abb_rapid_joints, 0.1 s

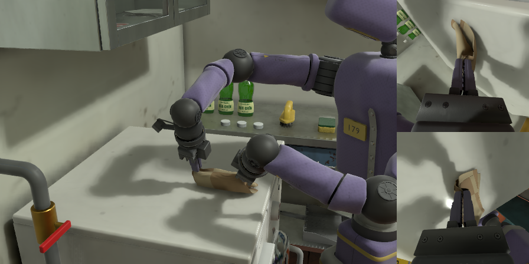R joints 109 30 -121 69 104 -96 -90, 408 -223 915, -29 -31 -91, -77 -48 41, 2. L joints 64 12 -60 86 91 -76 4, 338 -113 919, -26 -69 -68, 75 29 -59, 2. Torso joints 325. Camera 813 580 1358, -42 -83 -37, -89 46 -2
T_ROB_R: MoveAbsJ [108.5,30.0,-120.7,69.3,103.5,-95.9,-89.5], vmax, fine, tool0;
T_ROB_R: g_MoveTo 2.3;
T_ROB_L: MoveAbsJ [63.9,11.5,-59.9,86.4,90.9,-75.5,3.9], vmax, fine, tool0;
T_ROB_L: g_MoveTo 1.8;
Set_torso [325.0];

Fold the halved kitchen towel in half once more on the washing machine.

T_ROB_R: MoveAbsJ [103.4,24.3,-120.7,60.6,101.7,-94.1,-91.5], vmax, fine, tool0;
T_ROB_R: g_MoveTo 0.0;
T_ROB_L: MoveAbsJ [61.9,10.6,-59.1,77.6,93.4,-75.9,-5.2], vmax, fine, tool0;
T_ROB_L: g_MoveTo 0.7;
